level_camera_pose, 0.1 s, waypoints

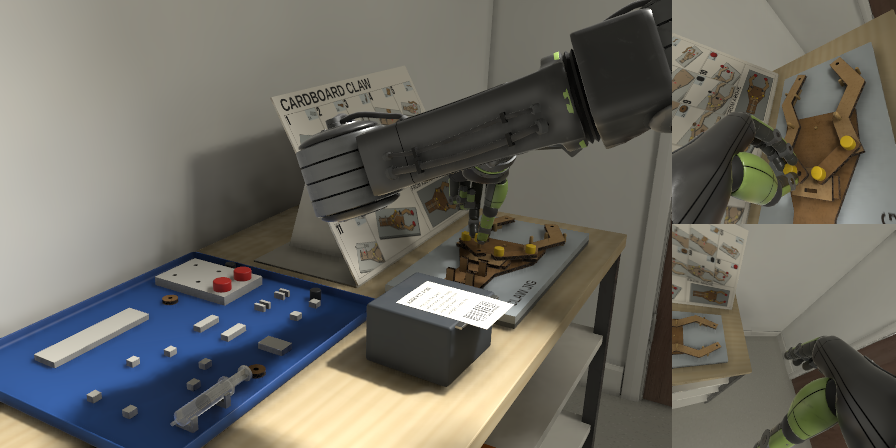R 533 88 1046, 0 100 0, -29 0 96, 96, tips 15 -12 123, 21 106 124, 4 106 125, -13 107 122, -28 104 102. L 220 381 1053, -6 100 5, -3 5 -100, 6, tips 15 -35 124, 24 -55 125, 6 -57 125, -10 -42 56, -22 -42 51. Base. Camera 450, 0 33 94, 100 0 0
R633522512500600500471500596096t500500500i500500500m500500500r500500500l500500500 L555595513494600505497505400006t500500500i500500500m500500500r500500500l500500500 B500500500

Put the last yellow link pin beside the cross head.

L555596513495600505497505400000t500491497i499503499m500506497r499501501
